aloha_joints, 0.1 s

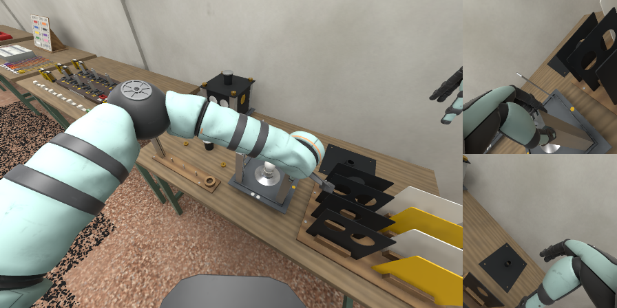R joints 90 104 -59 113 -131 106 -152, 442 -420 1207, 0 0 -100, 87 -50 0, 81, tips 13 -10 103, 18 89 104, 3 90 105. L joints 107 12 -91 90 80 -73 104, 428 -177 978, 1 2 -100, -87 49 0, 24, tips 13 -21 104, 18 -57 106, 4 -58 105. Torso joints 268. Base. Head 2 42. Camera 129 0 1394, 67 3 -74, 3 -100 -1
[1.873, 0.213, -1.592, 1.579, 1.401, -1.279, 1.816, 0.30, 0.013, -0.021, 0.104, 0.018, -0.057, 0.106, 0.004, -0.058, 0.105, 1.579, 1.822, -1.024, 1.979, -2.284, 1.858, -2.661, 1.00, 0.013, -0.010, 0.103, 0.018, 0.089, 0.104, 0.003, 0.090, 0.105, 0.268, 0.000, 0.000, 0.000, 0.033, 0.730]

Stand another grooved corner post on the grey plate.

[1.858, 0.205, -1.601, 1.574, 1.378, -1.273, 1.822, 0.11, 0.014, -0.040, 0.098, 0.017, -0.043, 0.101, 0.004, -0.052, 0.103, 1.579, 1.822, -1.024, 1.980, -2.284, 1.858, -2.661, 1.00, 0.013, -0.010, 0.103, 0.018, 0.089, 0.104, 0.003, 0.090, 0.105, 0.268, 0.000, 0.000, 0.000, 0.035, 0.729]
